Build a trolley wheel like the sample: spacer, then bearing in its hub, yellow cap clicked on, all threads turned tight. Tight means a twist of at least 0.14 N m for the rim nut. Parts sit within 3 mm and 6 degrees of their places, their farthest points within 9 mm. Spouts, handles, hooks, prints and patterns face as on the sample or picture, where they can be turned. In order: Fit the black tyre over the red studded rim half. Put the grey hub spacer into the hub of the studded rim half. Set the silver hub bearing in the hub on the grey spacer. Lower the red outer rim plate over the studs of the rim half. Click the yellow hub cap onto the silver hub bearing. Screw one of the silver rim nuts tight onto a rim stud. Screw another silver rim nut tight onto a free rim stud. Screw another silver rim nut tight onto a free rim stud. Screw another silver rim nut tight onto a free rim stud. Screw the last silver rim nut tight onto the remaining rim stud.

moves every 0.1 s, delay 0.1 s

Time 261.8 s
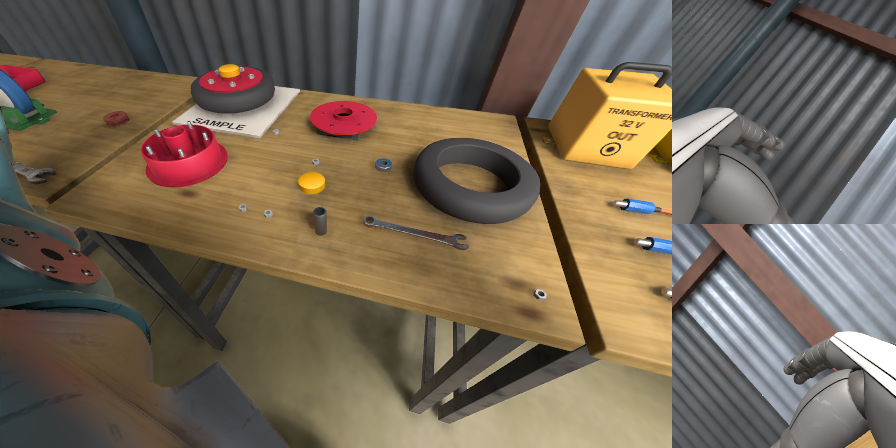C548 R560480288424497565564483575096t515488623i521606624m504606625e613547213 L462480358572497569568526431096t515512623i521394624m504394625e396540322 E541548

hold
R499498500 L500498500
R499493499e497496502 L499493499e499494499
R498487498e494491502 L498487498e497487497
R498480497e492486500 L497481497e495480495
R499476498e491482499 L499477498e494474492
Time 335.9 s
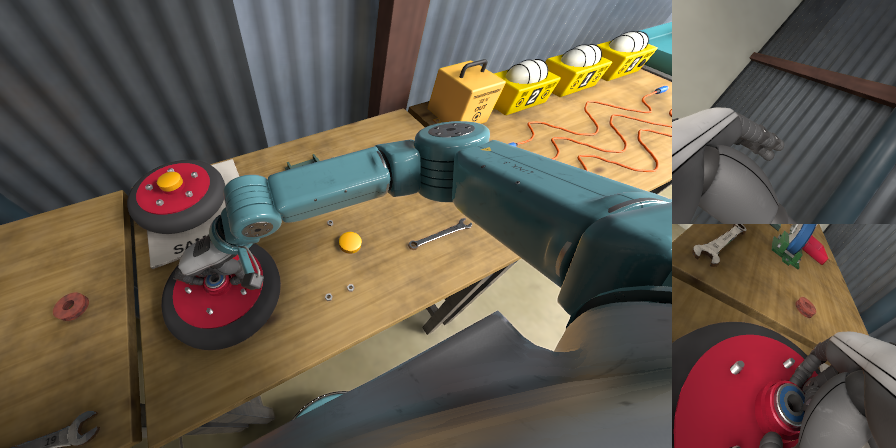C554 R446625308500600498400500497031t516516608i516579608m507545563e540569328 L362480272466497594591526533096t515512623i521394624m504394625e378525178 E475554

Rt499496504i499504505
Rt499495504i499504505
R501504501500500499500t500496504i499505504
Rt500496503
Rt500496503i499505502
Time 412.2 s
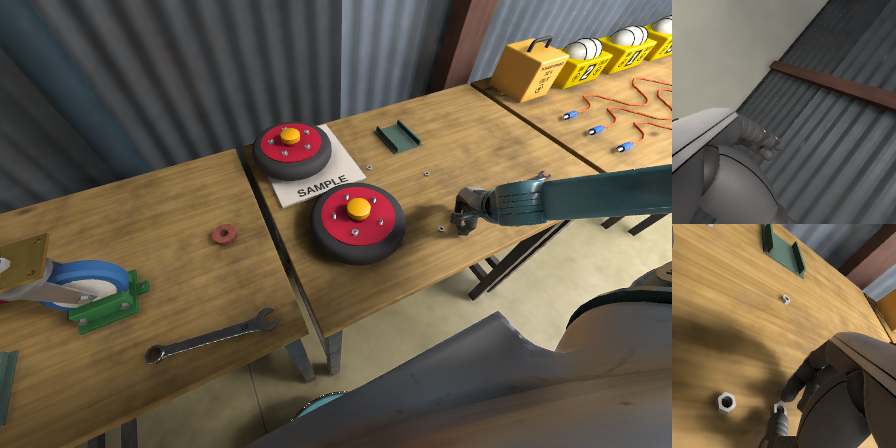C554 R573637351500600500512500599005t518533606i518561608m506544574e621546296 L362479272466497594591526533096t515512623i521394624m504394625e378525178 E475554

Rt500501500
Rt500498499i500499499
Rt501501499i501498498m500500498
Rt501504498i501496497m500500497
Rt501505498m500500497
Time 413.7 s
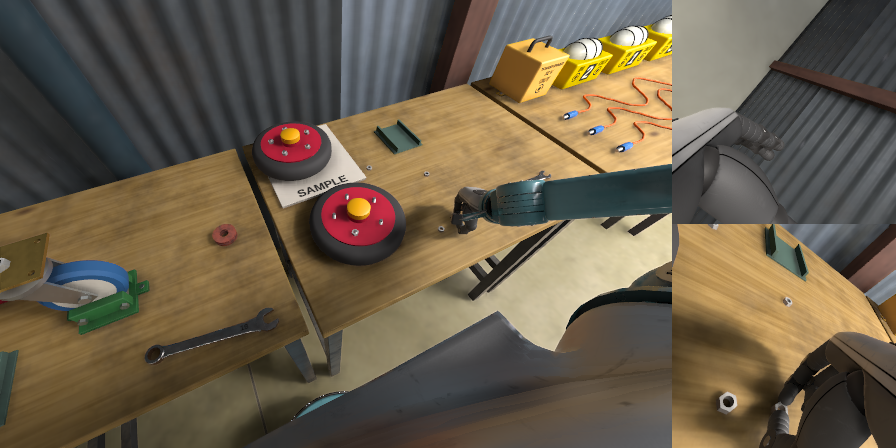C554 R572636351500600500509500600002t518534606i519557608m506544565e621544296 L362479272466497594591526533096t515512623i521394624m504394625e378525178 E475554

R481463502505484500500
R482469502507483500500
R484477502508484499500
R484482502509484499500
R482486502509483499500
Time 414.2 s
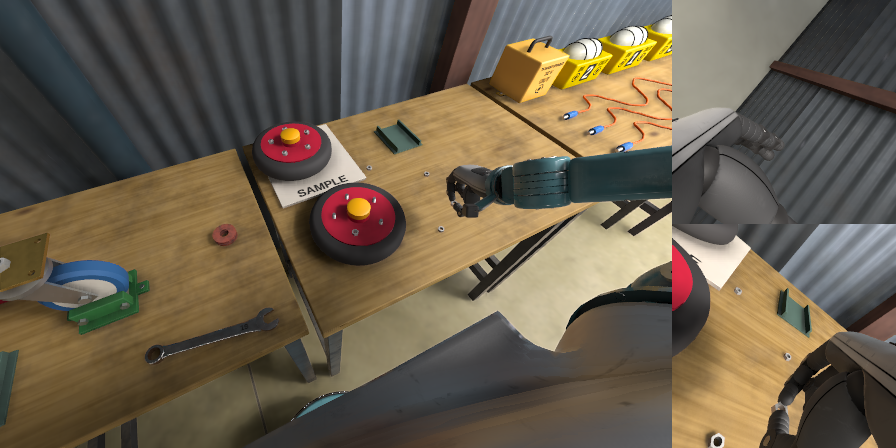C554 R564620353500599510483490598002t518534606i519557608m506545563e623536292 L362479272466497594591526533096t515512623i521394624m504394625e378525178 E475554

R481488502507483498500
R479491503505483497500
R476493504502483497500
R474496505499483497500
R472498506496483497500
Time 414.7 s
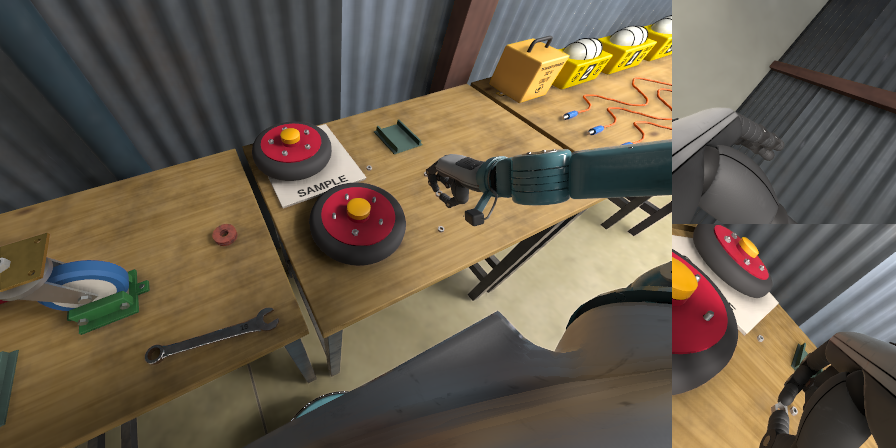C554 R554614354499598521454481587002t518534606i519557608m506545563e622537293 L362479272466497594591526533096t515512623i521394624m504394625e378525178 E475554

R471500507494483497500
R470500507492483497500
R470501506491483498500e485525520
R469503506491483498500
R469504506493483499500
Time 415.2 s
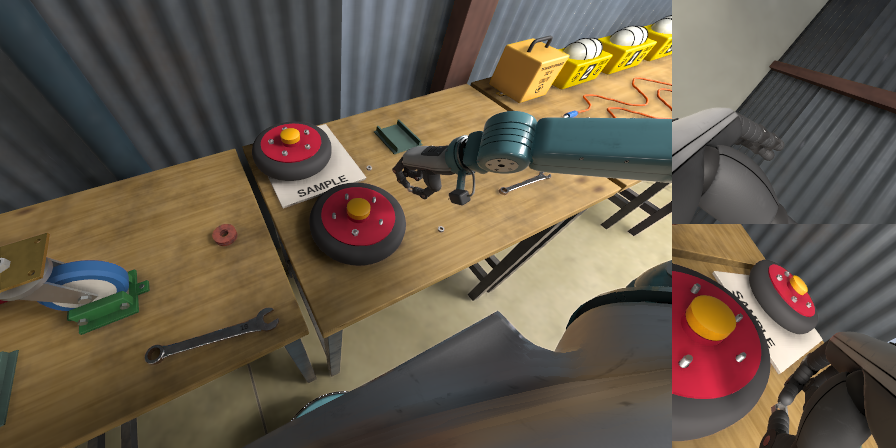C554 R539614357499600509429493571002t518534606i519557608m506545563e617549301 L362479272466497594591526533096t515512623i521394624m504394625e378525178 E475554

R468506505494484499500
R472506505497487499500
R479506503499490500500
R488505502
R495502501500498500500
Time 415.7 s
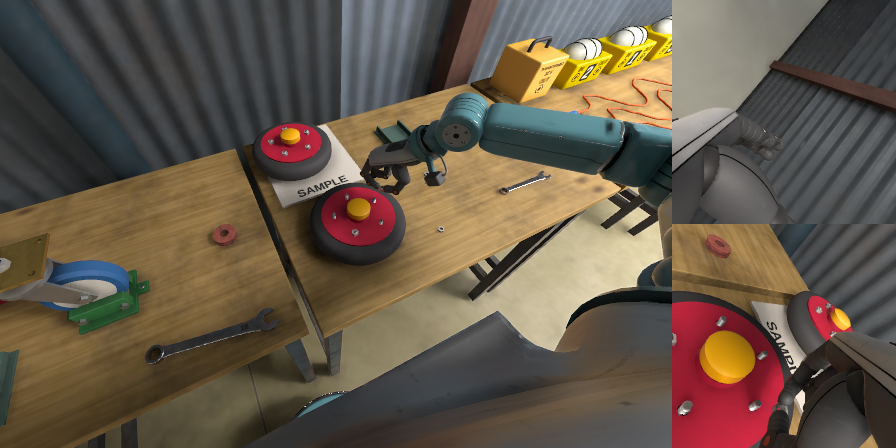C554 R524617360500600500414500551002t518534606i519557608m506545563e607560311 L362479272466497594591526533096t515512623i521394624m504394625e378525178 E475554

hold
hold
R500500500
R500501499
R498506496500502500500
R497510494500504500500
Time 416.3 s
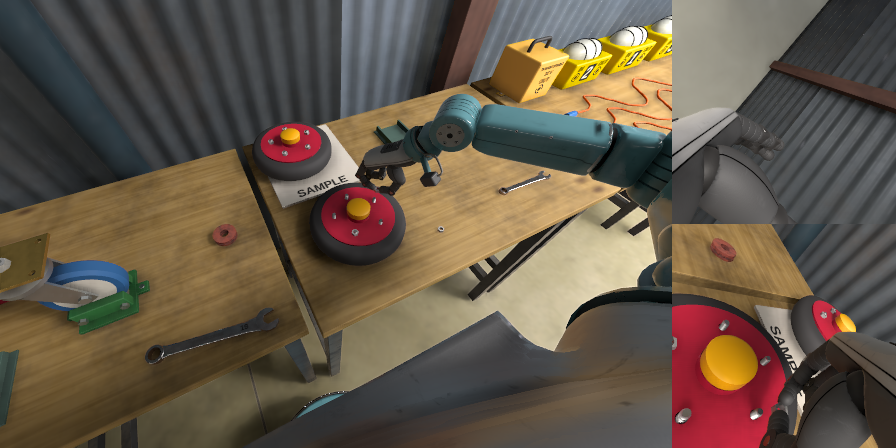C554 R523618360500600500413500549002t518534606i519557608m506545563e605561312 L362479272466497594591526533096t515512623i521394624m504394625e378525178 E475554

R497511494
R498510497
R499508499
R500507500
R501505500
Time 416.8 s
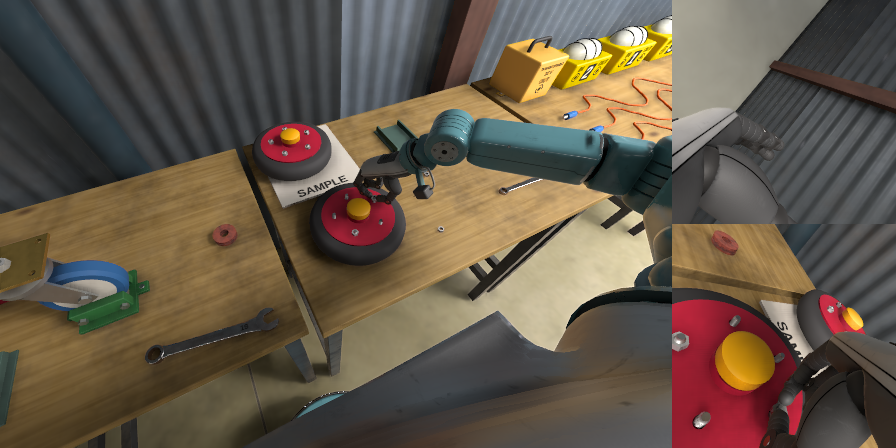C554 R522623358500600500415500552002t518534606i519557609m506545563e605563312 L362479272466497594591526533096t515512623i521394624m504394625e378525178 E475554

Rt501506498i501492496
hold
hold
R500500500500500500500
hold
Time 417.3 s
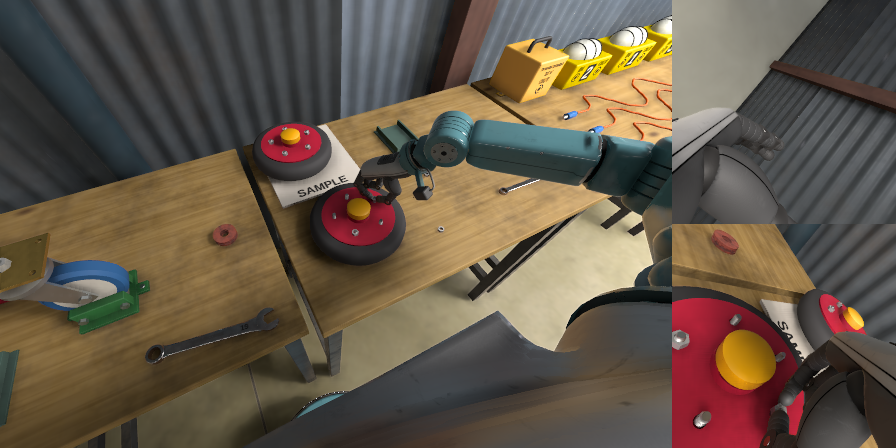C554 R522623358500600500415500552002t518534606i518557608m506545563e605563312 L362479272466497594591526533096t515512623i521394624m504394625e378525178 E475554

hold
hold
R501502500499519500500t501504498i501495497e499514494
R502503500499538499500t500501500i500499500e496525491
R503503499500548499500
R503502499501548500500t500499500i500501500
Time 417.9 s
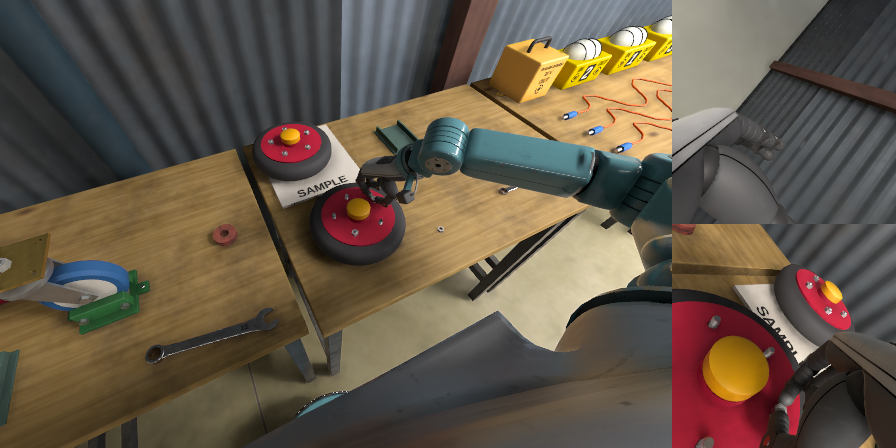C554 R522623358500600499436501577002t518534606i518558609m506545563e604568310 L362480272466497594591526533096t515512623i521394624m504394625e378525178 E475554

R502500500501534500500t500498500
R501499499501514500500t500497500i500501499
R500499499500484500500t500496500i500503499
R500500499499460500500t500498500
R500500500500451500500i500503500
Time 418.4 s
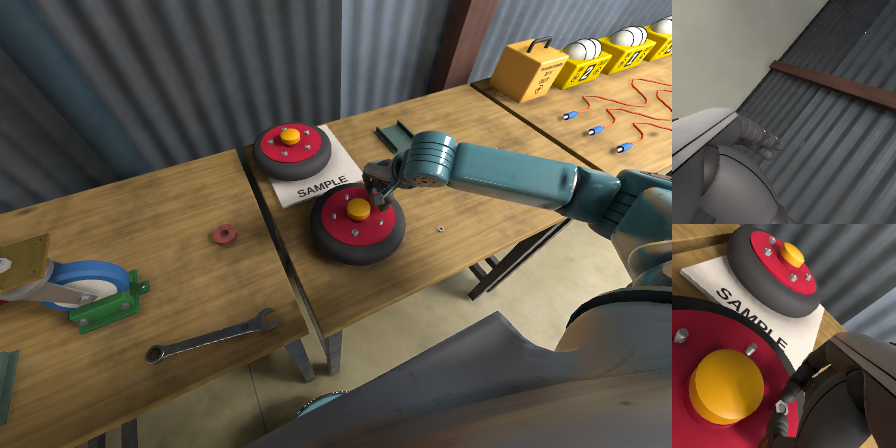C554 R522623358501600499454501589007t518531606i518561608m506545563e601574310 L362480272466497594591526533096t515512623i521394624m504394625e378525178 E475554

R499499501500452501500t500501500e508477505
R499499501500455501500
R499498502500457501500
R499499501500457501500t500501500i500498499m500499509
R498499500500467501500t500505500i500495499m500499512
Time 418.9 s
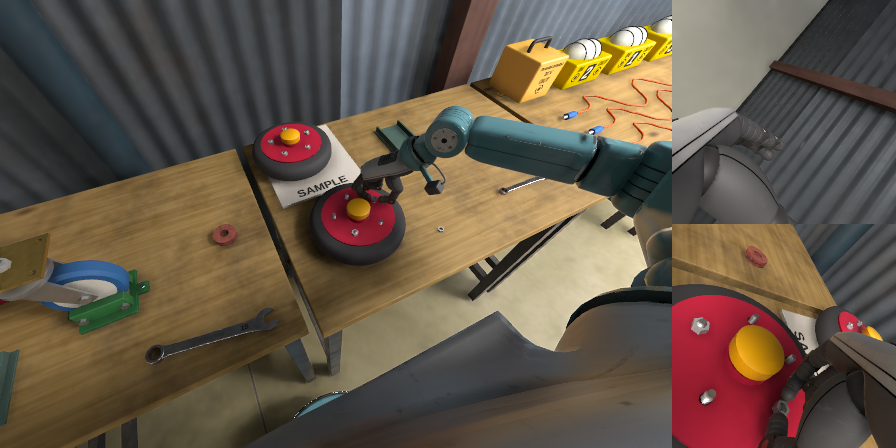C554 R522623358501600500404501527007t518531606i518563608m506545563e604565312 L362479272466497594591526533096t515512623i521394624m504394625e378525178 E475554

R499499500500483501500
R500500500500507500500i500496500
R501501500500528499500t500501499i500498499m500500501
R501501499500540499500t501509494i502490494m500500498e514499488
R501501498500545500500t502516489i504483488m500500497e509512485
